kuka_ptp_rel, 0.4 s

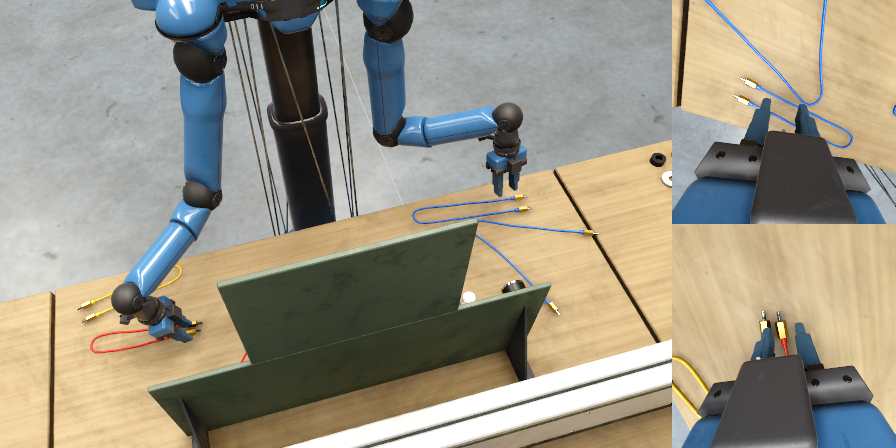R joints 41 16 77 17 -105 -125, 429 -433 29, 3 36 -93, 100 -6 1, 32. L joints 59 -4 122 12 -107 -44, 297 490 133, 26 4 -96, 18 -98 0, 37. Torso joints 833. Base. Camera 1206 -140 1473, -57 10 -82, 24 97 -6

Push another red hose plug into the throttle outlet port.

R: PTP_REL {A1 0.10, A2 0.51, A3 -3.09, A4 -0.37, A5 1.91, A6 -0.87}
R: GRIP(0.5)
L: PTP_REL {A1 -0.13, A2 -0.01, A3 0.04, A4 -0.06, A5 -0.01, A6 0.10}
